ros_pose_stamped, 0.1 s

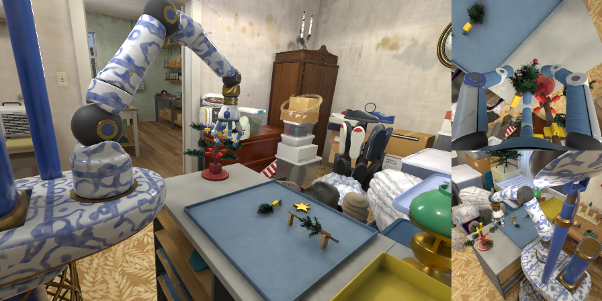R 519 78 224, -6 -7 -100, -30 95 -5, 56, tips 0 -34 146, 30 18 146, -32 19 146. Base. Camera 1 -619 456, 56 77 -29, 81 -58 5
pose: {position: {x: 0.5193, y: 0.0781, z: 0.2243}, orientation: {x: 0.149, y: -0.988, z: 0.029, w: 0.036}}
gripper: {position: 0.0556}
thumb: {thumb_x: 0.0000, thumb_y: -0.0344, thumb_z: 0.1464}
index: {index_x: 0.0303, index_y: 0.0180, index_z: 0.1463}
middle: {middle_x: -0.0324, middle_y: 0.0194, middle_z: 0.1462}
base: {forward: 0.0000, left: 0.0000, turn_left: 0.000}

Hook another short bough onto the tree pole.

pose: {position: {x: 0.5073, y: 0.1287, z: 0.2621}, orientation: {x: 0.234, y: -0.969, z: 0.043, w: 0.067}}
gripper: {position: 0.0409}
thumb: {thumb_x: 0.0000, thumb_y: -0.0272, thumb_z: 0.1443}
index: {index_x: 0.0227, index_y: 0.0135, index_z: 0.1440}
middle: {middle_x: -0.0242, middle_y: 0.0140, middle_z: 0.1438}
base: {forward: 0.0000, left: 0.0001, turn_left: 0.000}
